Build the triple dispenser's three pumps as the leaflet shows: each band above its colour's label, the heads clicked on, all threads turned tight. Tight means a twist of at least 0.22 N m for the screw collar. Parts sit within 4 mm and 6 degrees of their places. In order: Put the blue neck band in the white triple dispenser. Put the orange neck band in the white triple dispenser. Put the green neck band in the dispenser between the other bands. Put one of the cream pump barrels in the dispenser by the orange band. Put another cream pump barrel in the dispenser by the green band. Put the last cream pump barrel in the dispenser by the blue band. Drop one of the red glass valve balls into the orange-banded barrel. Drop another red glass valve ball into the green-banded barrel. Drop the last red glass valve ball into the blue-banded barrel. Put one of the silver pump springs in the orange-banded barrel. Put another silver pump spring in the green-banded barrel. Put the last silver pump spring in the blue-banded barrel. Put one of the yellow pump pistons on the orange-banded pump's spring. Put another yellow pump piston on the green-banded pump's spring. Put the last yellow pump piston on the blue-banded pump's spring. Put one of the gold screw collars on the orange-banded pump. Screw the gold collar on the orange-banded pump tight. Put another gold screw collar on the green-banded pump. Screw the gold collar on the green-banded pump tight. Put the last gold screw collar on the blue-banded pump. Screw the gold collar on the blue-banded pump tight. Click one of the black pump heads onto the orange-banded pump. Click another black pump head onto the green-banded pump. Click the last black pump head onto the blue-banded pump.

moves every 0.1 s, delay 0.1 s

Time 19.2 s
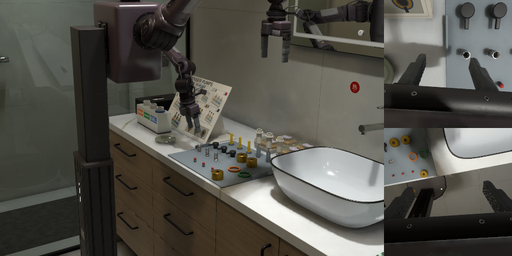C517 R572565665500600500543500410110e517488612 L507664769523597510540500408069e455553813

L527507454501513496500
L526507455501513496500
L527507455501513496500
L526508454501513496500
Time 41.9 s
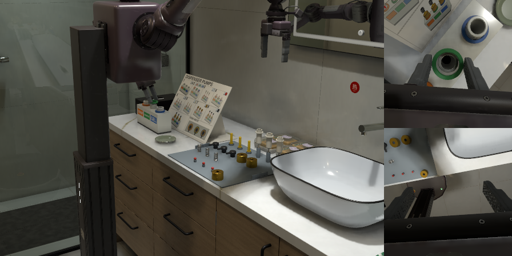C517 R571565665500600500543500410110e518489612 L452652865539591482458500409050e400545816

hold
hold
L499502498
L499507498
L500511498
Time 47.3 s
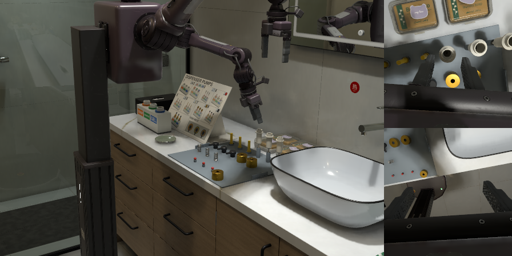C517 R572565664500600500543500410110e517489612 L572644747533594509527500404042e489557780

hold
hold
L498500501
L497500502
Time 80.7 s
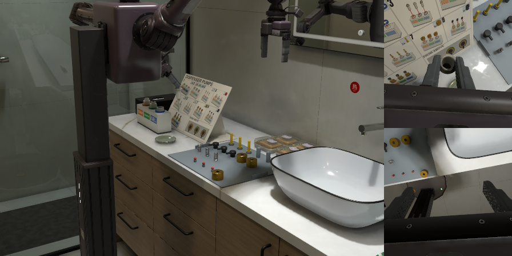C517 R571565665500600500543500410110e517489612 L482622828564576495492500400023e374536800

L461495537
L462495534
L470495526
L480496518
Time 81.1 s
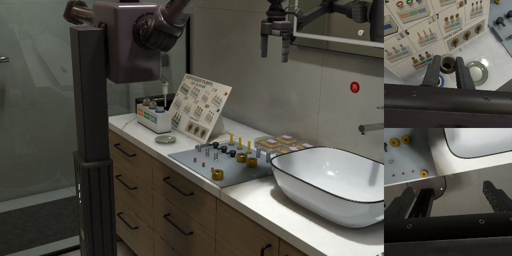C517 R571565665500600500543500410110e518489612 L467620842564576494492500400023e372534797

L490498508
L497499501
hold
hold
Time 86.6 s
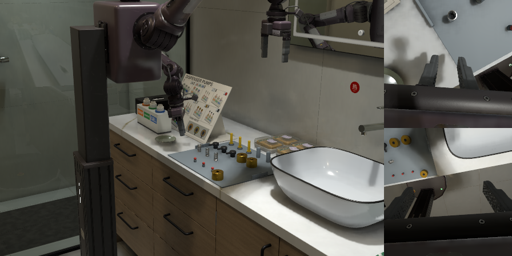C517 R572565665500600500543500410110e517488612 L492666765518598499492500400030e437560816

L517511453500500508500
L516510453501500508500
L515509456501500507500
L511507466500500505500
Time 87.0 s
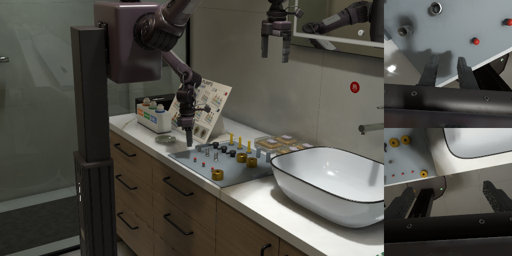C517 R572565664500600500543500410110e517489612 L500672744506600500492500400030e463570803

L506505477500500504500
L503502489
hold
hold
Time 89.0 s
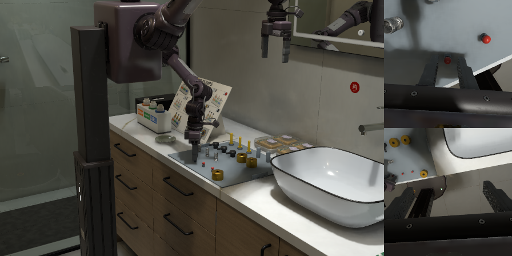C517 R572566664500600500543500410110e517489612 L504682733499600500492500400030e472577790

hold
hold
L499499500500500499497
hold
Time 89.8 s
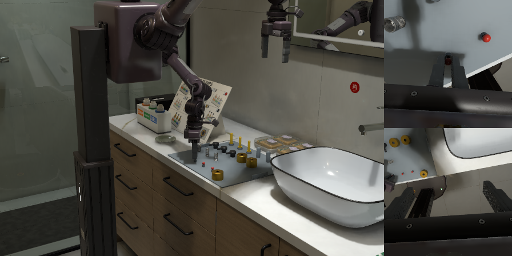C517 R572566664500600500543500410110e517489612 L504678734500600500492500400011e471576792

L485482531
L481485541
L479487546
L478488547e466478528
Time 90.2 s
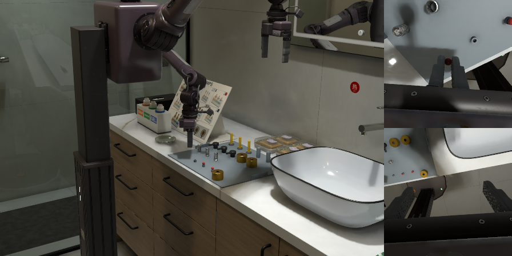C517 R572566664500600500543500410110e517489612 L497671751501600500492500400011e459568806

L478487546
L479487546
L478487546
L478487547
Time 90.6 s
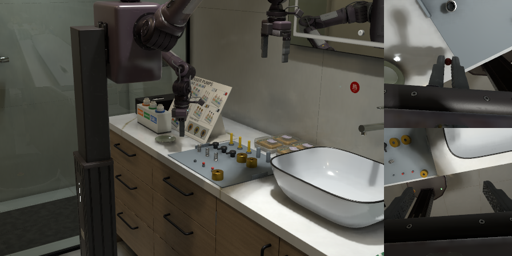C517 R572565665500600500543500410110e517489612 L489666769501600500492500400011e446561814

L479488546
L479488546
L479487546
L479487547
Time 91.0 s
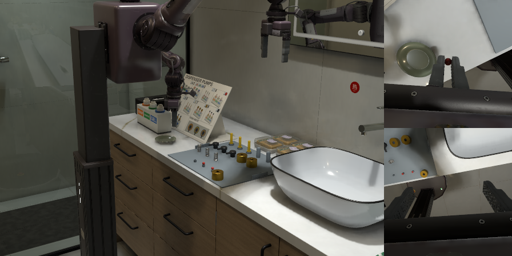C517 R572565665500600500543500410110e517489612 L480661790501600500492500400011e426553819

L479487546
L479487546
L479487546
L479487546
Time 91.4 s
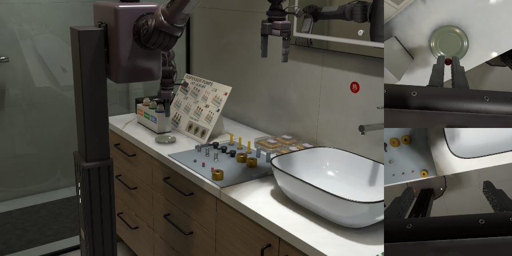C517 R571565665500600500543500410110e517489612 L471655811501600500492500400011e410547818

L479487546
L479487546
L479487545
L479487545
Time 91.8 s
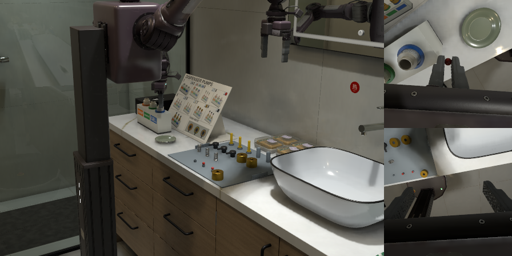C517 R571565665500600500543500410110e517489612 L461649835501600500492500400011e399544815

L478487546
L480488546
L479491546
L479495546
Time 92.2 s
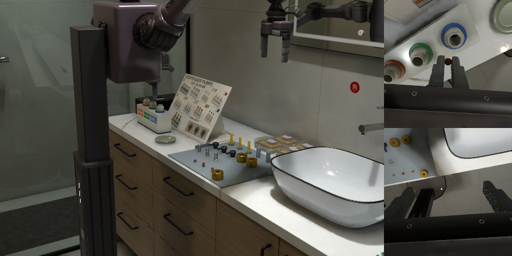C517 R571565665500600500543500410110e517489612 L452644856501600500492500400011e398543815

L479499546e520501508
L479502545
L481504542
L484505532
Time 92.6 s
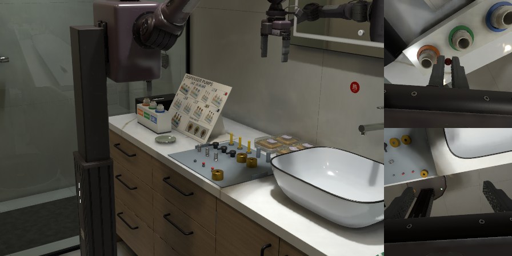C517 R571565665500600500543500410110e518488612 L445645874501600499492499400011e405544817

L490503522
L494501510
hold
hold
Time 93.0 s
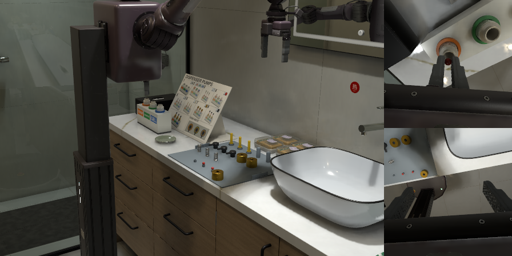C517 R572565665500600500543500410110e518488611 L441647882500600500492500400011e414547819

hold
hold
L500499498
L500499497
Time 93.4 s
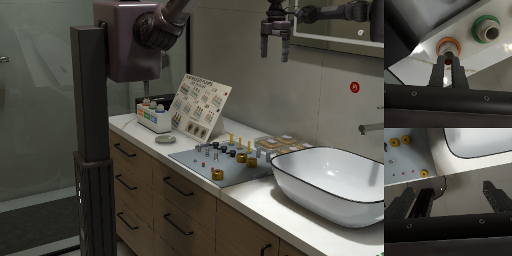C517 R571565665500600500543500410110e518488612 L441647882500600500492500400011e414547819

L500498497
hold
hold
hold
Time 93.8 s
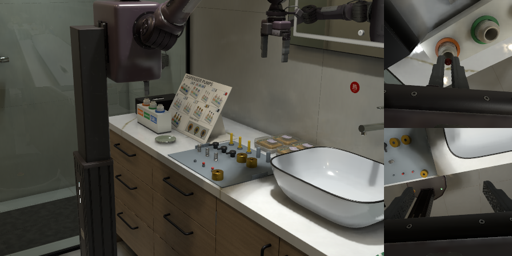C517 R571565665500600500543500410110e518488612 L441647882500600500492500400011e414547819

L499504498
L499509498
L499509499
L499507499
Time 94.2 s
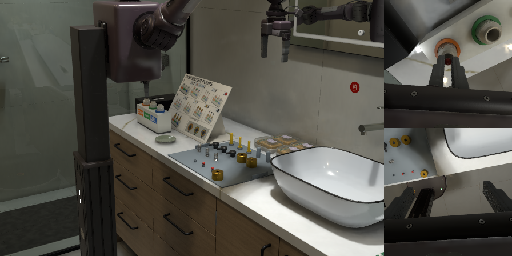C517 R571565665500600500543500410110e518488612 L441650882500600500492500400011e415548819

L499504498
hold
hold
hold
L500498498500500500514
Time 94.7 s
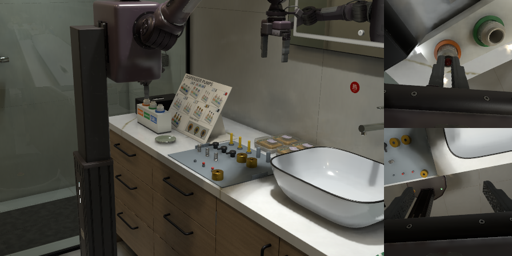C517 R571565665500600500543500410110e518488612 L441651882500600500492500400011e416549819

hold
hold
hold
hold
hold
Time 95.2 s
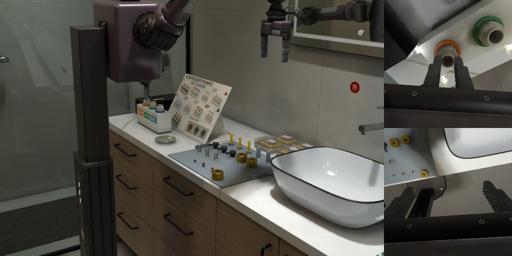C517 R571565665500600500543500410110e518488612 L441651882500600500492500400025e416549819

L499493498
L500484496
L502483488500500500506
L505489476
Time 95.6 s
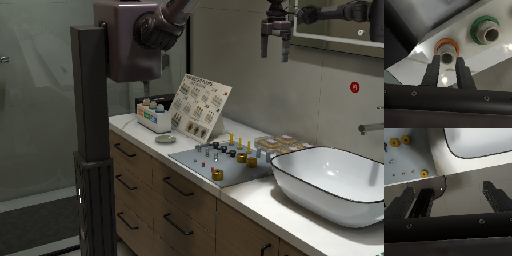C517 R572565665500600500543500410110e518488612 L442647880500600500492500400031e411546818

L508497463
L511503453
L513507448
L514508446
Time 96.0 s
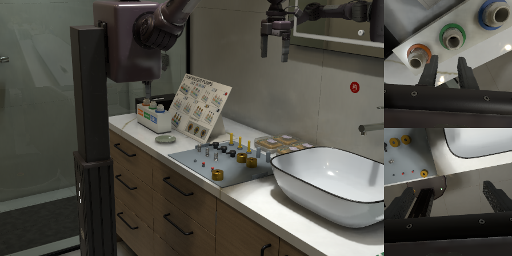C517 R571565665500600500543500410110e518488612 L445647864500600500492500400031e401544816

L514508446
L514508447
L513509447
L513508447
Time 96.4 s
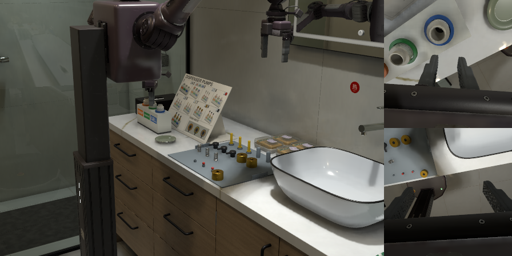C517 R572565665500600500543500410110e518488612 L451651841500600500492500400031e395542813

L513508446
L514508447
L514508447
L516508448
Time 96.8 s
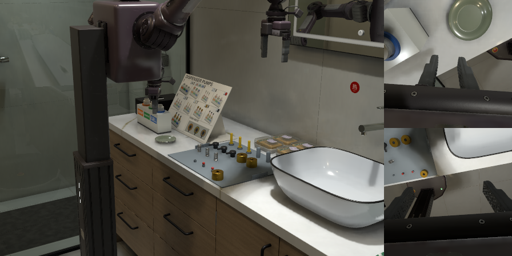C517 R571565665500600500543500410110e518488612 L457655818500600500492500400031e395543814

L518509449e527510510
L519509450e533510510
L521507452e539511509
L522508450
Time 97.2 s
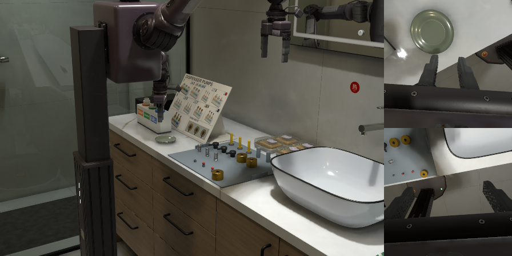C517 R572565665500600500543500410110e518489612 L467660792500600500492500400031e410548818

L525508452
L526508453
L527508454
L528508454
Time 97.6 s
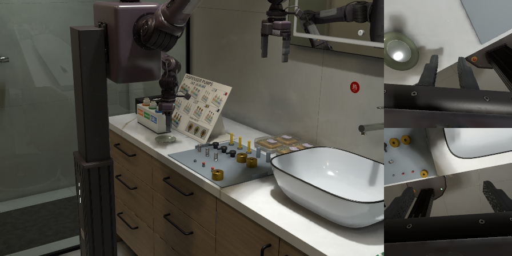C517 R572565665500600500543500410110e517489612 L478664771500600500492500400031e433556818

L529508455e557519483
L529508455e556517478
L529508455
L529508455
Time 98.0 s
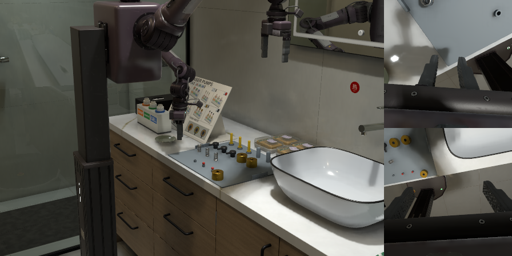C517 R572565665500600500543500410110e517489612 L491668751500600500492500400031e457565808

L529508455
L528508456
L528508456
L528508458
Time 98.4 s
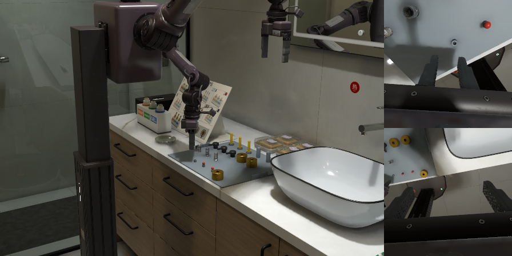C517 R572566664500600500543500410110e517489612 L504672731500600500492500400031e474572792

L524506464
L517504473
L509502485
L502501495
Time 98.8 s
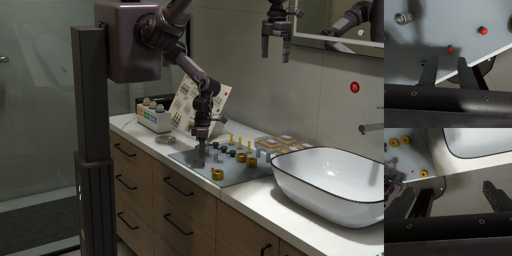C517 R572566664500600500543500410110e517489612 L512674719500600500492500400031e481575781

L499500500
hold
hold
hold
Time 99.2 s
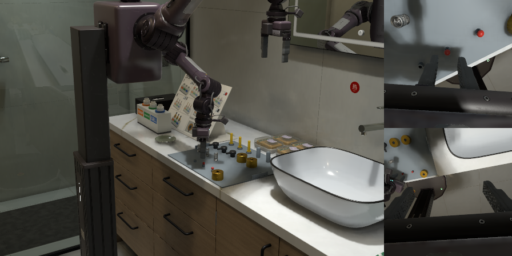C517 R572565665500600500543500410110e517489612 L513674719500600500492500400031e482576779

hold
L498500502
hold
hold
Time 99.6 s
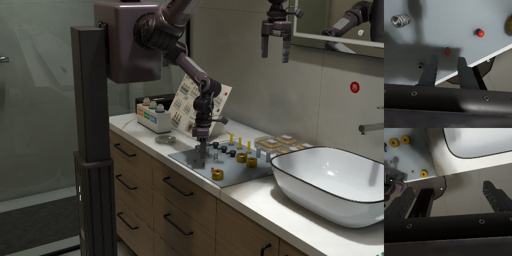C517 R572566664500600500543500410110e517489612 L513674719500600500492500400031e482576780

hold
hold
L500507500
L501514500
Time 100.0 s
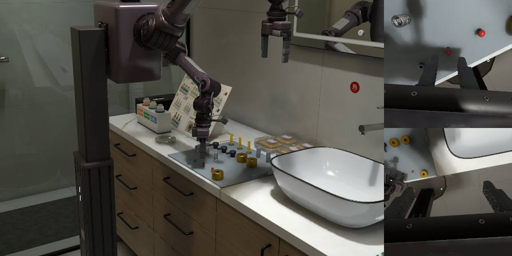C517 R572566664500600500543500410110e517489612 L513676719500600500492500400031e482576779

L500515500
L500512500500500500479
L499509500
L498507500
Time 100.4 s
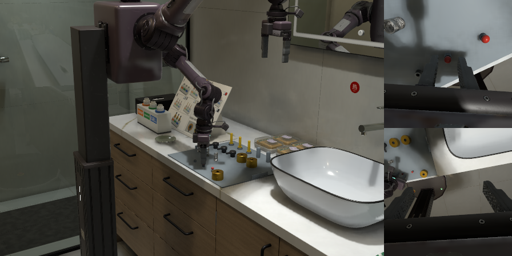C517 R572566664500600500543500410110e517489612 L513682719500600500492500400031e481579777

hold
L499500501
hold
hold
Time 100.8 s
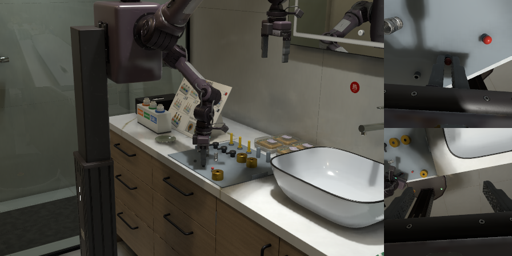C517 R572566664500600500543500410110e517489612 L513683719500600500492500400011e481579777

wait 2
L498489502
L496479507
L490479520
L484483533
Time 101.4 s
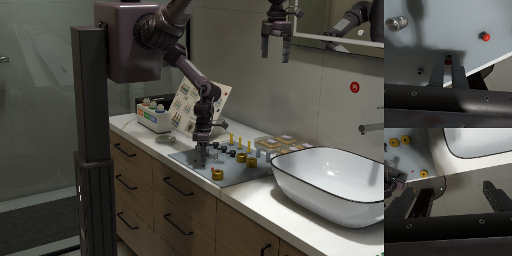C517 R572566664500600500543500410110e517489612 L512677721500600500492500400011e480576783

L480486543
L478488548e473481540
L477488549
L477488549
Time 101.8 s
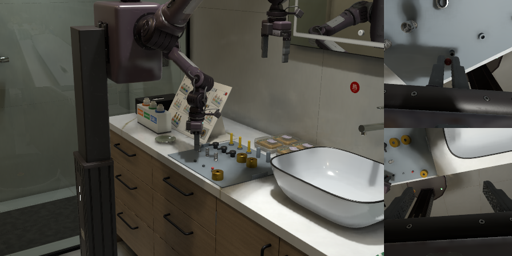C517 R572565665500600500543500410110e517489612 L505672738500600500492500400011e471570796

L477489548
L477488549
L477488549
L477489549
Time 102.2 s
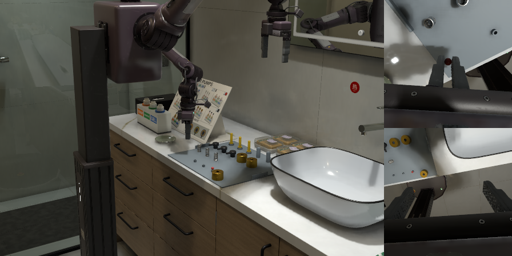C517 R572566664500600500543500410110e517489612 L495666763500600500492500400011e449560813

L477489549
L477488549
L478488548
L478488548
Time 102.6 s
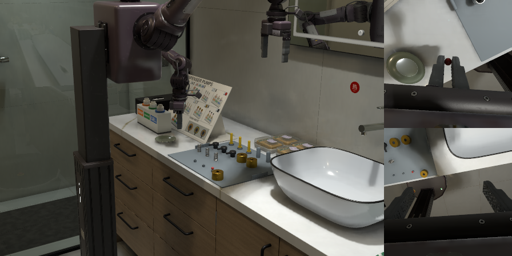C517 R572565665500600500543500410110e517489612 L486661782500600500492500400011e433554818

L478488549
L478488549
L477488548
L478488548
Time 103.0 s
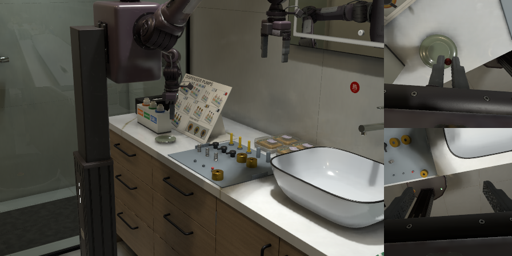C517 R571565665500600500543500410110e517489612 L476656807500600500492500400011e411547818

L478488548
L478488548
L478489548
L478490548
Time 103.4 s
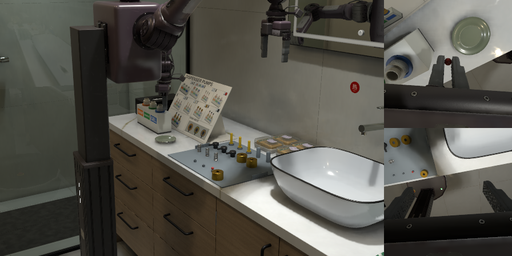C517 R571565665500600500543500410110e517489612 L466650829500600500492500400011e402544816

L478491548
L478493548
L478495547
L479496544
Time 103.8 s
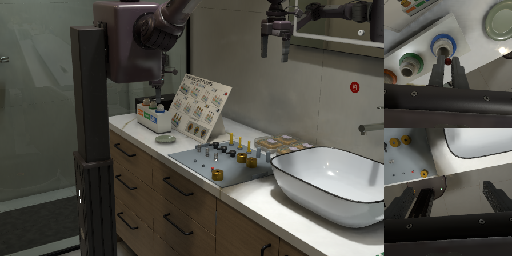C517 R571565665500600500543500410110e518489612 L457647851500600500492500400011e401544816

L484498534
L489499523e511499505
L495499510
L499497502
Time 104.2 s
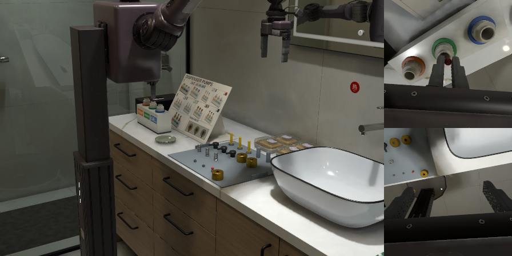C517 R571565665500600500543500410110e517489612 L451647864500600499492499400011e404544817

hold
L499499498
hold
hold
